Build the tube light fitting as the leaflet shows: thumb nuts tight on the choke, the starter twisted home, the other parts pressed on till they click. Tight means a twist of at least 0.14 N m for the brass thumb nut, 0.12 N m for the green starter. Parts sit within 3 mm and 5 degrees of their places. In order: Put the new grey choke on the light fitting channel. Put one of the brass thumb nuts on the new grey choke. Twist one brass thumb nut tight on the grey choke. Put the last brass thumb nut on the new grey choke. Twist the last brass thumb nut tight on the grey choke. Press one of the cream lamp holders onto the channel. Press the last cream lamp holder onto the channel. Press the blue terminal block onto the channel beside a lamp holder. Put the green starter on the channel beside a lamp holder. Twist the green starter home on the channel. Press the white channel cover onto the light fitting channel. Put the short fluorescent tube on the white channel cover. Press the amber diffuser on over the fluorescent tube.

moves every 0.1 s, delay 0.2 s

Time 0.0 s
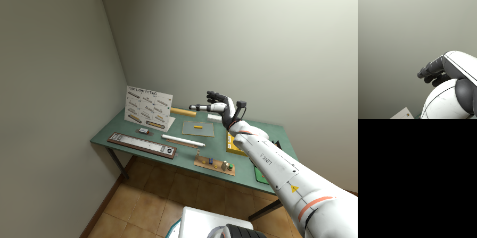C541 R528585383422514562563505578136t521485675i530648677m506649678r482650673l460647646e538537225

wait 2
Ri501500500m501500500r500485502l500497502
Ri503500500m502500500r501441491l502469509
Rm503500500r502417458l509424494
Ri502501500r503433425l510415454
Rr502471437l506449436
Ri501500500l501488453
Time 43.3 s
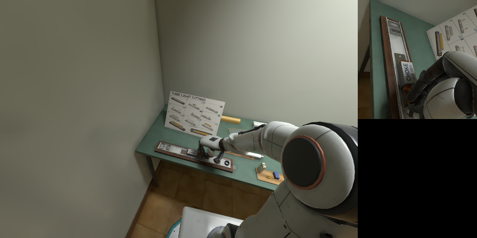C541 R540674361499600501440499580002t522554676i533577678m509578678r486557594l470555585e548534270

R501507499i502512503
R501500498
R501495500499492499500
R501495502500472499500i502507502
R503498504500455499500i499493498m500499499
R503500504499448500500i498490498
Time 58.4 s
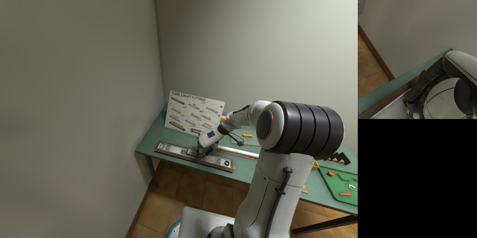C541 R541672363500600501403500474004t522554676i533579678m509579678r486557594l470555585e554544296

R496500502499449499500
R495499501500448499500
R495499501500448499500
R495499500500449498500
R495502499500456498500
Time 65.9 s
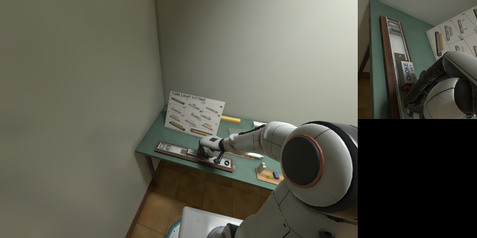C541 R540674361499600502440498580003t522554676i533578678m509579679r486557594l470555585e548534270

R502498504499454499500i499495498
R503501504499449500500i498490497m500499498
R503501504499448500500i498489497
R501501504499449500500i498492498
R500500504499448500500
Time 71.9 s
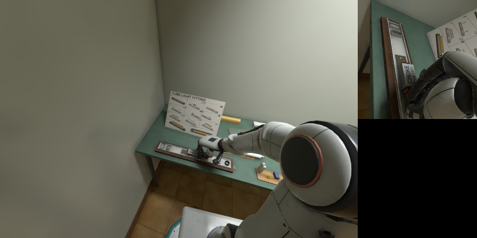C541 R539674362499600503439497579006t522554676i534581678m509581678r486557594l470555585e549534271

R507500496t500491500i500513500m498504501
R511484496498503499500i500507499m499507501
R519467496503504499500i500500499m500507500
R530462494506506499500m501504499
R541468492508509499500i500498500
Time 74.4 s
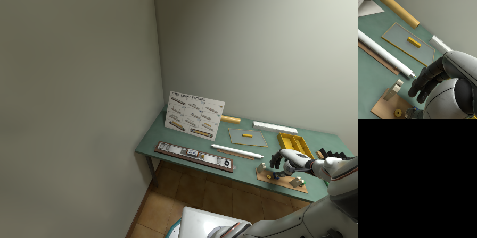C541 R630662332499600500521500598021t522545676i534588678m509587678r486557594l470555585e558534261

hold
hold
hold
R499500501
hold
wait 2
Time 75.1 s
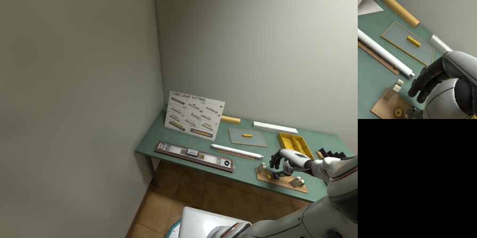C541 R630662332500600500522500598021t522545676i534588678m509587678r486557594l470555585e557534261

R499514498500499500500
R498529496
R498537496
R499533497
R499526498
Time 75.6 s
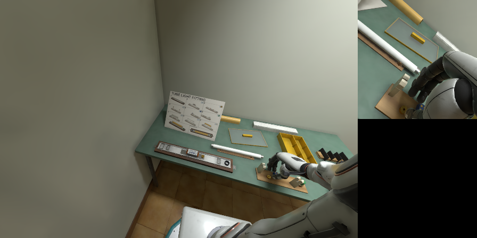C541 R630671331500600500521500598021t522545676i534588678m509587678r486557594l470555585e561534263

R499516499
R499507500
hold
hold
R499500500t500502500i500497500m500497500
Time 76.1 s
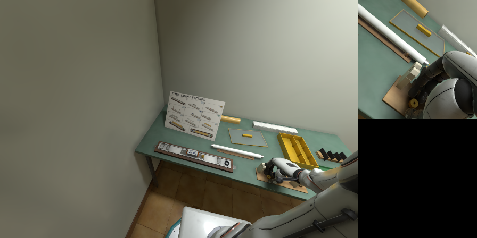C541 R629680331500600500521500598021t522545676i534588678m509587678r486557594l470555585e569537267

R500499500t500504500i500495500m500495500
Ri500495500m500495500
Rt500504500i500494500m500495500
Rt500504500i500495500m500495500
Ri499494500m500495500
Rt500501500i499498500m500499500
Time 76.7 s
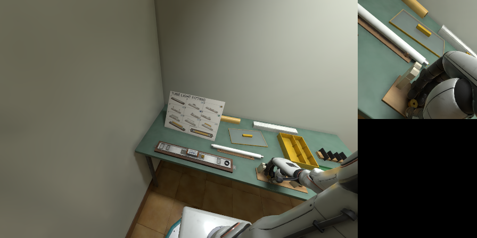C541 R629680331500600500521500598012t522548676i534582678m509582678r486557594l470555585e569537267

Rt500502499i499499499m500500499r500501498l501500499
Rm500500499r500501497l501501498
R499502499l500501498
Rr500500498l500500498
R499499500
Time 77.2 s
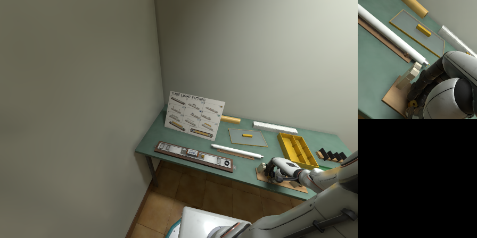C541 R629680331500600500521500598010t522548677i534580678m509580678r486557592l470556583e569537267

R499495500
R500491500
R500488500
R500485500
R500481500
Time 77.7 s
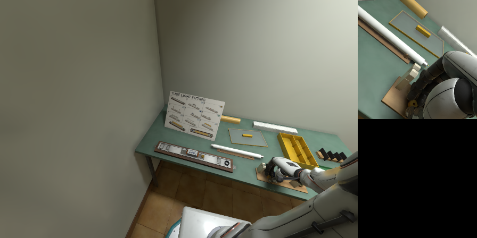C541 R629678331500600500521500598010t522549676i534580678m509580678r486557590l470556582e568536266

R499471500
R497460501500499500500
R489457508503498498500
R479461516505497496500
R468473524507495496500
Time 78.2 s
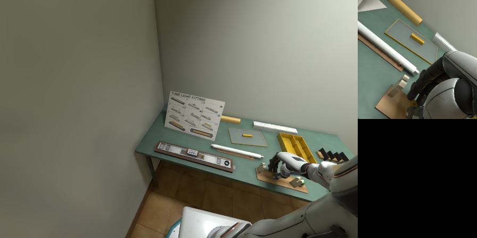C541 R629665331500600501520499598010t522549676i534580678m509580678r486557590l470556582e558534261

R461484529508493496500
R458492531507493496500
R456495532507493497500
R455498531506493499500
R455500531506493500500
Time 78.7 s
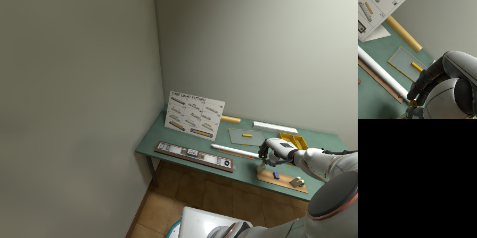C541 R613651345508599513511486599010t522549676i534580678m509580678r486557590l470556582e542532252

R455501530505494500500
R454502529504494500500
R453502528504494501500
R452503526503494502500
R451504523502494502500
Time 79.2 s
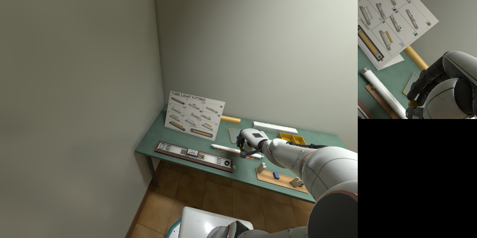C541 R588651363509597521499479598010t522549676i534580678m509580678r486557590l470556582e541532250

R451504519502495501500
R448505515501495502500
R447505510500495502500
R447505506499496502500
R446506503498496502500t499501500
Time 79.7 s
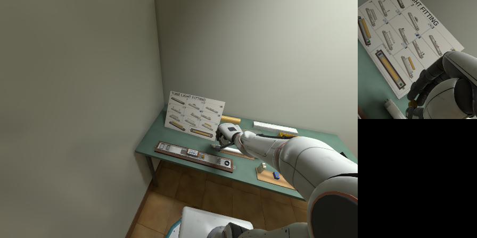C541 R558654375505597524489477597010t522549676i534580678m509580678r486557590l470556582e544532252

R447507500496496502500
R446508498495496502500
R447510497494497502500i500499500
R448511496493497502500
R449515495491496502500
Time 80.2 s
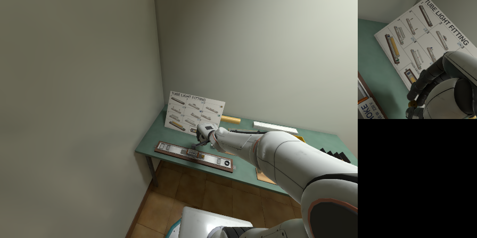C541 R529657376502599516483484597010t521548677i534580678m509580678r486557590l470556582e544532256

R450520494490496502500t500502499
R465523495491497502500
R482523496495498501500
R492518497498499501500
R498511498
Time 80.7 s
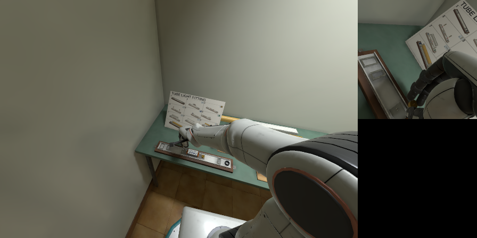C541 R507666373501600501479500598010t521548676i534580678m509580678r486557590l470556582e540534268

R500506499
R501504499
hold
hold
hold
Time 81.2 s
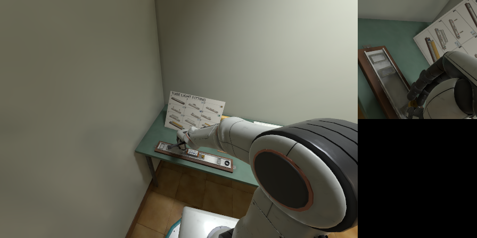C541 R505671372500600500478501597010t521548676i534580678m509580678r486557590l470556582e539534271

hold
hold
R501499499
hold
hold
hold
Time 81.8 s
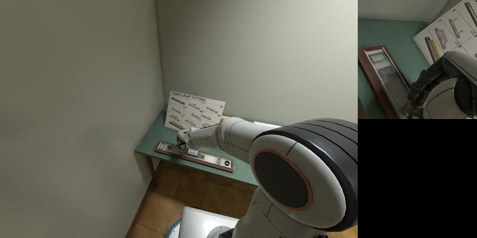C541 R505671372500600500478500598010t521548676i534580678m509580678r486557590l470556582e539534271

R502503501
R502506501
R502508500501499500500
R501506500
R501504500
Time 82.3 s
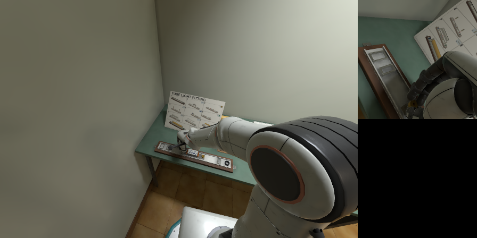C541 R505673373500600499477501597010t521548676i534580678m509580678r486557590l470556582e538534273

R501503500e499501503
R500504498
hold
hold
hold
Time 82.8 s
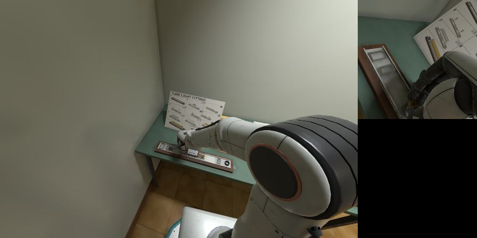C541 R506674373501600501477500597010t521548676i534580678m509580678r486557590l470556582e538535273

R501500499
hold
hold
R501500499501509500500t501503500i500498499m500498499r499500499
R501500498501519500500t501504499r499501498l500501498
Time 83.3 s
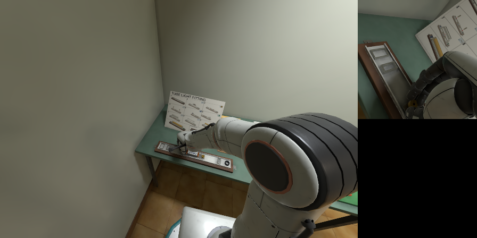C541 R505676373500600500477500597010t521549676i534580678m509580678r486557590l470556582e538535275

R500500498500523500500t501505499r500501497l500501497
R500501498500525500500i499497499m500498499r500501496l501501497
R500501498500521500500t502505499m500497499r500501496l501501497
R500500498500510500500i499496499r500501496l500501497
Rr500501497l500501497
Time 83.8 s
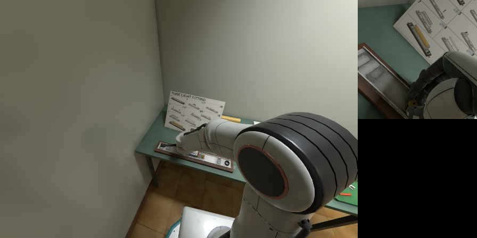C541 R505676373500600501514499599008t521550676i534580678m509580678r486558586l470557578e535535275

R501501499m500496498r500501497
Rr499501498
hold
Rt501502499i499498499m500498499
Rt499500500i499500500m500500501r501500501
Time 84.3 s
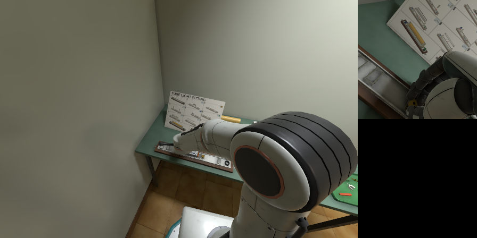C541 R505676373500600501519499598008t521550676i534580678m509580678r485560582l469558575e534536275

Rt500499500i500501500m500501500
Rt500498500i500502500m500502500
hold
Ri500501500
R501495498499500500500t500497501m500501500
R500486497t500496501
R500483497
Rt500500501i500502500m500502500r500499502l500499502
Rt500502500m500501500r499499503l500498505
